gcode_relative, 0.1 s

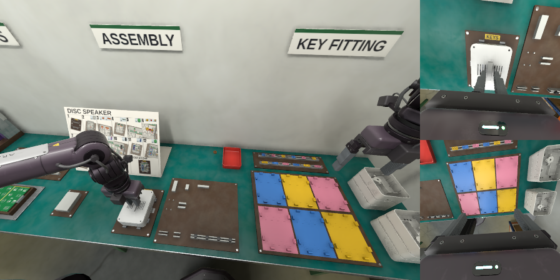R 413 -356 305, 0 0 -100, 0 -100 0, 110. L 350 313 75, 0 0 -100, 1 -100 0, 18. Base. Camera 135 9 646, 70 8 -71, 11 -99 0

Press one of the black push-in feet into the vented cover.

T1 G91 G1 X-0.3 Y0.3 Z0.2
T2 G91 G1 X-3.9 Y-10.7 Z3.1 A0.0 B0.0 C0.0 S21.7
